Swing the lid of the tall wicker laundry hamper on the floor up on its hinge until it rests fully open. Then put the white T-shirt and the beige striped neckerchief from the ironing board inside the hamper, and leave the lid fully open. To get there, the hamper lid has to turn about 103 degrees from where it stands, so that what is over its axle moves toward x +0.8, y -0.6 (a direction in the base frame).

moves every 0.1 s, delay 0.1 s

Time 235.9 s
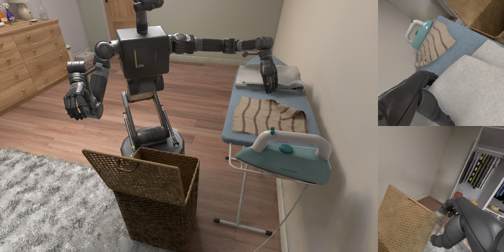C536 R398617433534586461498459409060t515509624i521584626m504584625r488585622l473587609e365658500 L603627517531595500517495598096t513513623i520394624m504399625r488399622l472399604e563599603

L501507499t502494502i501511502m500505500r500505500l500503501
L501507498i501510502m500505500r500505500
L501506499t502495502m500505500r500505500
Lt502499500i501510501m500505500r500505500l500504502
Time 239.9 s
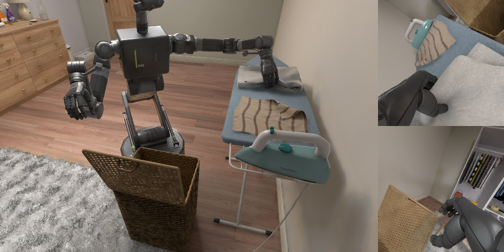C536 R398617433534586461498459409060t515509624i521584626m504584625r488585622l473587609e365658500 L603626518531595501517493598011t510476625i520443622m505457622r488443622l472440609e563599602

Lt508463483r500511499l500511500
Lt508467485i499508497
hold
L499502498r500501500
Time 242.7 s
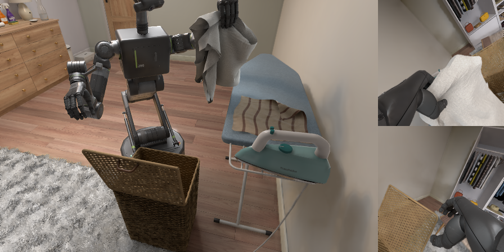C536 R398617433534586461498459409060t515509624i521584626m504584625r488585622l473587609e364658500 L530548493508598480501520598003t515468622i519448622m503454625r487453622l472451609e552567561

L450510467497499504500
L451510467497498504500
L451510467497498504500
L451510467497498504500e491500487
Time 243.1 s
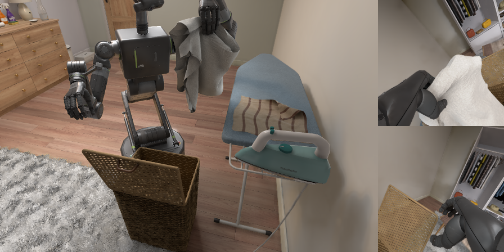C536 R398617433534586461498459409060t515509624i521584626m504584625r488585622l473587609e364658500 L510552480503597476497525597003t515468622i519448622m503454625r487453622l472451609e545567549

L450510467497498504500e489498487
L451511467496498504500
L452514467496498504500
L453519468496498504500
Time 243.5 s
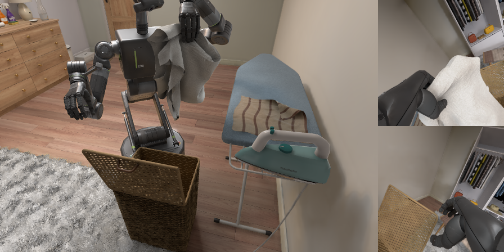C536 R398617433534586461498459409060t515509624i521584626m504584625r488585622l473587609e364658500 L492556469500596471494528596003t514468622i519448622m503453625r487453622l472451609e538566541

L454524470496498504500
L457530472496498504500
L460536473497498504500e494514490
L465542476497497503500
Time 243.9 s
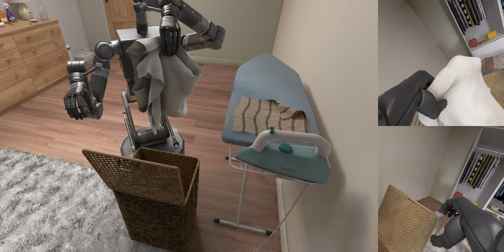C536 R398617433534586461498459409060t515509624i521584626m504584625r488585622l473587609e364658500 L472568456495594466489533594003t514468622i519448622m503453625r487453622l472451609e527571529

L470548480498497501500
L476553484499497499500
L482556487499496499500
L487557490499496499500e507525500
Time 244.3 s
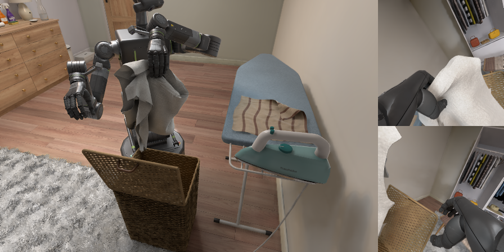C536 R398617433534586461498459409060t515509624i521584626m504584625r488585622l473587609e365658500 L462589449497593464484535592003t514468622i519448622m503453625r487453622l472451609e522581523

L491559493500497499500e510525503
L495559495500497499500e512527505
L497561497500497499500e513530506
L499561498500497499500e512530507
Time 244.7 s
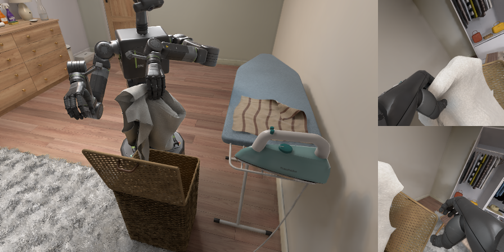C536 R398617433534586461498459409060t515509624i521584626m504584625r488585622l473587609e365658500 L460612448500593463481536591003t514468622i519448622m503453625r487453622l472451609e522593522

L499561498500497499500e511530508
L499560498499497499500
L498561498499497499500
L499561498500497499500
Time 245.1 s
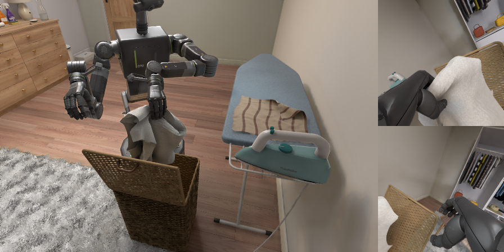C536 R398617433534586461498459409060t515509624i521584626m504584625r488585622l473587609e365658500 L460637448503592462478538590003t514468622i519448622m503453625r487453622l472451609e521607523

L499561498500497499500
L499561498500497499500
L499560498499497499500e501530511
L499561498499497499500e499528511
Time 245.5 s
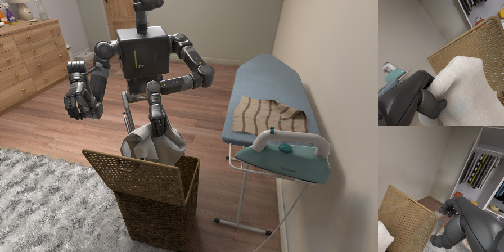C536 R398617433534586461498459409060t515509624i521584626m504584625r488585622l473587609e365658500 L460658448505592462475538589003t514468622i519448622m503453625r487453622l472451609e519618525

L499561498500497499500e497528511
L499561498500497499500e495528511
L499561499500497498500e493527512
L498560499499497498500e490526512
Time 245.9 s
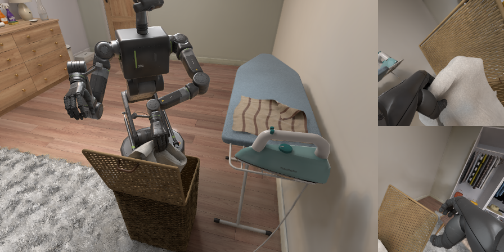C536 R398617433534586461498459409060t515509624i521584626m504584625r488585622l473587609e365658500 L460685448509592462471539588003t514468622i519448622m503453625r487453622l472451609e511633528

L499560498499497499500e488526512
L499561498499497499500e486526512
L499561498e482526513
L498556498500498499500t504474489i500510495m502509494r500498500l500498500e480527517
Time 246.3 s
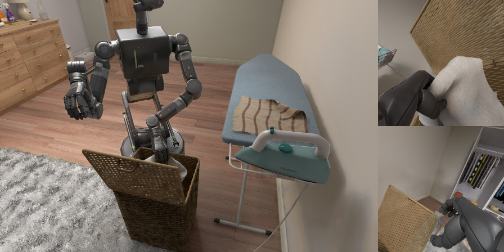C536 R398617433534586461498459409060t515509624i521584626m504584625r488585622l473587609e365658500 L460709448512591461469541586003t514468622i519448622m503453625r487453622l472451609e501644531

L499548498500498499500t503487496i501498499m501495498r499489501l498491501e481528520
L499534498500498499500t501506502i502483503m500479502r499479501l499479501e488522518
L500518498t500514503i501478503m500476501r500478500l500479500
Lt499518503i501481502m499481500r501486499l501486499
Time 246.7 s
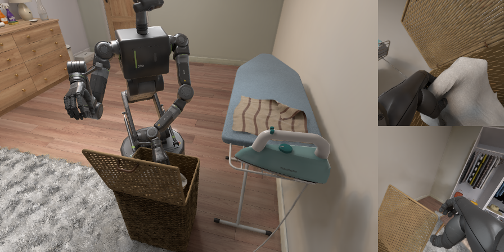C536 R398617433534586461498459409060t515509624i521584626m504584625r488585622l473587609e365658500 L460722448514591462467541585025t515473624i521433625m504434627r486433623l471432611e490652536

Li500492501m500490499r501491499l501491499
Lt500503500i500498500l501494499
Li500501500
hold
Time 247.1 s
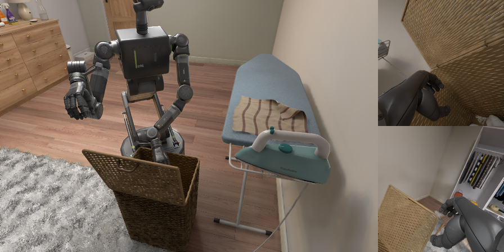C536 R398617433534586461498459409060t515509624i521584626m504584625r488585622l473587609e365658500 L460722448514591461467541585043t515483625i521424626m504424626r487424622l472423609e490652536

Lt500499500
hold
hold
hold
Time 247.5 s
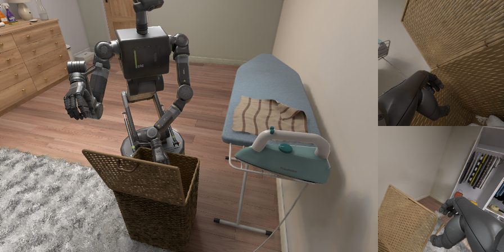C536 R398617433534586461498459409060t515509624i521584626m504584625r488585622l473587609e365658500 L460722448514591461467541585042t515482625i521425626m504424626r487424622l472422609e490652536

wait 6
L498491497501497500500e516504507
L499477497501494501500t500501500i500499500m500499500r500499500l500499500e519503507
L500461496502491501500e522497502
L502452496503488501500t500502500i500498500m500499500r500498500l500498500e522491496
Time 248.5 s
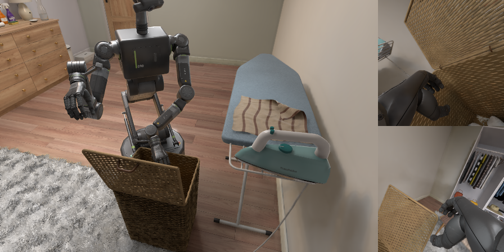C536 R398617433534586461498459409060t515509624i521584626m504584625r488585622l473587609e365658500 L460716448515592463462540584043t515482625i521424626m504424626r487424622l472422609e492653537

L503446496504487502500e519488493
L507445495504486502500t500502500i500498500m500498500r500498500l501498500e520481488
L512444493503488502500e524471483
L515447493503491501500t500502500i500498500l500498500e528471484
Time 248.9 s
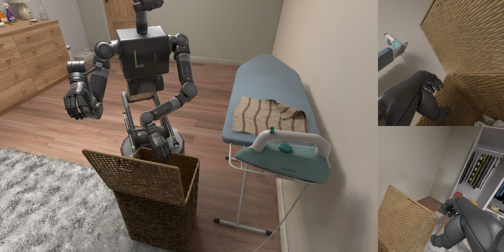C536 R398617433534586461498459409060t515509624i521584626m504584625r488585622l473587609e365658500 L463690447518594471445534576047t515484625i521422626m504422626r487421622l473419609e497643530

L520448493502495501500r500499500e533475492
L524449492501499502500m500499500r500498500e538479498
L528450490499501502500t500501500i500499500l500499500e541478502
L531453490499502501500t500502500i500498500m500498500l500498500e541479504
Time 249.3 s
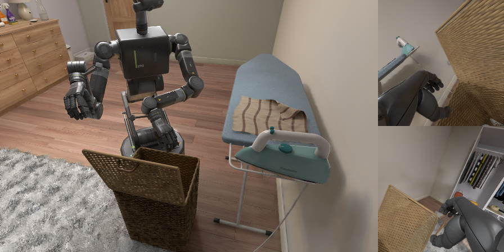C536 R398617433534586461498459409060t515509624i521584626m504584625r488585622l473587609e365658500 L471671445517595473441532574050t515486625i521421626m504421626r487420622l472418609e504636527

L533454489499502501500r500499500e540478506
L534456489500502501500t500502500m500498500r500498500e539478508
L535456489500502501500r500499500e537478509
L536457489500502501500i500498500m500498500r500498500l500499500e536478511
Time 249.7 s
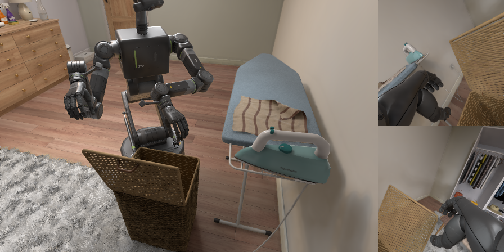C536 R398617433534586461498459409060t515509624i521584626m504584625r488585622l473587609e365658500 L487649442515595471443532576054t515488625i521419626m504419626r487418622l472416609e519624527

L536457489499502502500t500501500r500499500e535478512
L537457490499502502500t500502500i500498500r500498500l500498500e534477514
L540460492499502502500e534479517
L543461494t500502500i500498500m500498500r500498500l500498500e535480520
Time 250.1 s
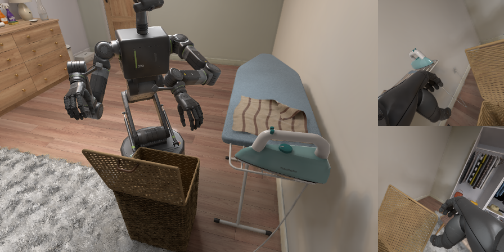C536 R398617433534585461498459409060t515509624i521584626m504584625r488585622l473587609e364658500 L502631439512595469445532577057t515489625i521417626m504417626r487416622l472414609e528615529

L546466498499502502500e535483523
L548469500499502502500t500502500i500498500m500498500r500498500l501499500e536485527
L551473503500502502500
L552478506502502502500t500502500i500498500m500498500r500498500l500498500
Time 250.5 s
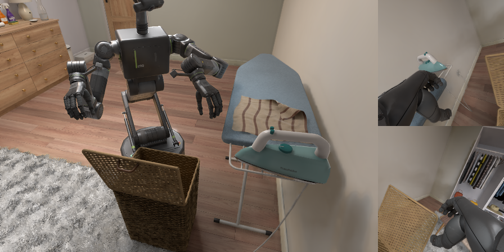C536 R398617433534586461498459409060t515509624i521584626m504584625r488585622l473587609e365658500 L522618440508595468446531578061t515491625i521415626m504415626r487414622l473413609e538608535

L555483509506502502500l500499500
L555488511508502502500t500502500i500498500m500498500r500498500
L555494513509502502500l500499500
L556499516510502502500t500502500m500498500l501500500e525489531
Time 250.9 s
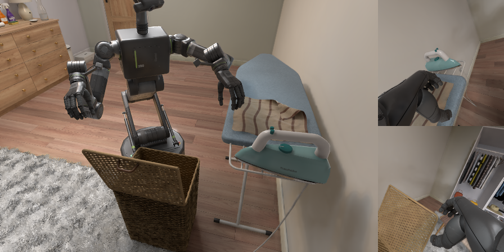C536 R398617433534586461498459409060t515509624i521584626m504584625r488585622l473587609e364658500 L544612446505597478447521582065t515493625i521413626m504413626r487412622l472411609e545603542

L554504519509502502500l500499500e524491531
L554508520509501502500t500502500i500499500r500499500l500498500e522495531
L552512521508501501500e520498530
L548513521508501501500i500498500m500499500r500498500
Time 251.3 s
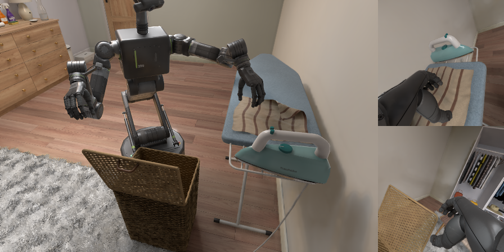C536 R398617433534586461498459409060t515509624i521584626m504584625r488585622l473587609e364658500 L563614454502599489449511585068t514495625i521412626m504412626r487412622l473410609e549600547

L539512517507501501500
L530510513505501501500
L517506505
L506503500501500500500
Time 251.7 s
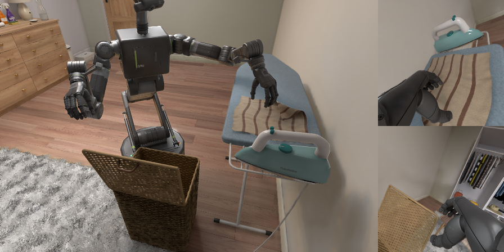C536 R398617433534586461498459409060t515509624i521584626m504584625r488585622l473587609e364658500 L578618462500600497450503587069t514495625i521411626m504411626r487410622l473411609e552599552

hold
hold
L500507498
L501518498501500500500
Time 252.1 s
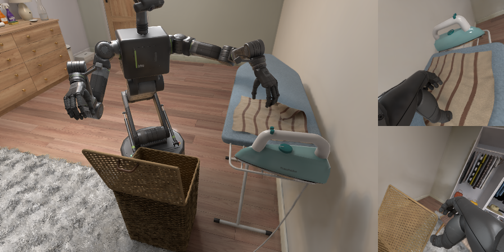C536 R398617433534586461498459409060t515509624i521584626m504584625r488585622l473587609e364658500 L578618462500600497450503587069t514495625i521411626m504411626r487410622l473411609e552599552

L501526499
L501528498501500500500
L501523498501500499500
L500514498
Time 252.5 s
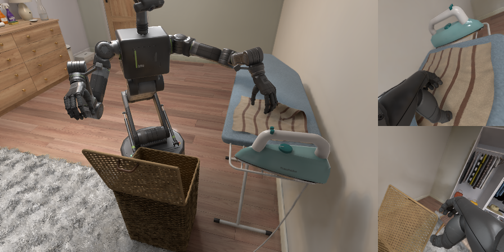C536 R398617433534586461498459409060t515509624i521584626m504584625r488585622l473587609e364658500 L579627462501600498450502587069t514495625i521411626m504411626r487410622l473411609e552603553

L500511499t501500500
L501510498
Lt501496500i500503500m500505500r500505500l500503500
L501508498
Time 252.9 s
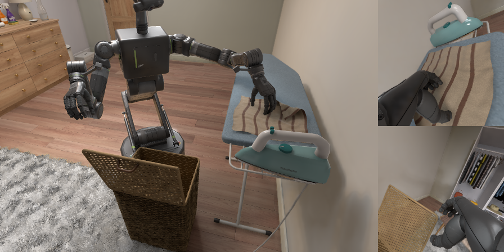C536 R398617433534586461498459409060t515509624i521584626m504584625r488585622l473587609e364658500 L578627462501600499450501587068t514495624i521411626m504411625r487411622l473412610e552604553

Li500504500r500505500
Lt501495500i500504500m500505500r500505500
L501507498t501495500i500504500m500505500r500505500
Lt501494500i500504500m500505500r500505500
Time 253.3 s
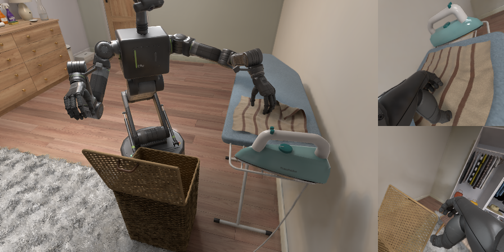C536 R398617433534586461498459409060t515509624i521584626m504584625r488585622l473587609e365658500 L578627462501600499450502587064t514494624i521416626m504414625r487417622l474417611e552604553

Li500505500m500505500r500505500l499492498
Lm500505500r500505500
Li500505500m500505500r500505500
Li500505500m500505500r500505500
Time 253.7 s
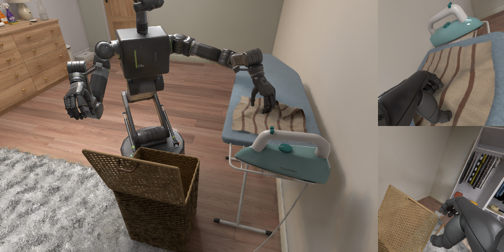C536 R398617433534586461498459409060t515509624i521584626m504584625r488585622l473587609e364658500 L578627462501600499450502587059t515494624i521421626m504419626r487425622l473410609e552604553

Lt500493501i500506500m500505500r500505500
Li500506500m500505500r500505500
Lt501498500i500506500m500505500r500505500
L501507497t501500500i500507500m500505500r500506500
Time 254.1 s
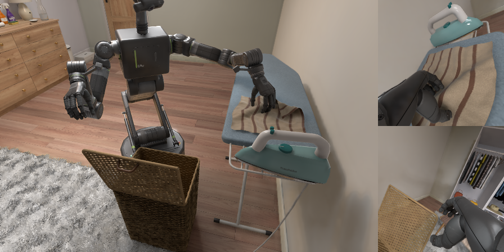C536 R398617433534585461498459409060t515509624i521584626m504584625r488585622l473587609e364658500 L578627463501600499450502587052t514493625i521427626m504425626r487431622l473409609e552604553

Li500507500m500505500r500506500
Li500508499m500505500r500506500
Li500509499m500506500r500506500
Li500503499m500506500r500506500
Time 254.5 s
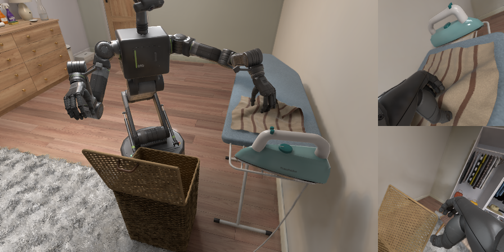C536 R398617433534586461498459409060t515509624i521584626m504584625r488585622l473587609e364658500 L579627462501600498450502587047t515495624i521434626m504432626r487438622l473409609e552604553

L500506498m500506500r500506500
Lm500506500r500506500
L500507498m500506500r500506500
Lm500506500r500506500
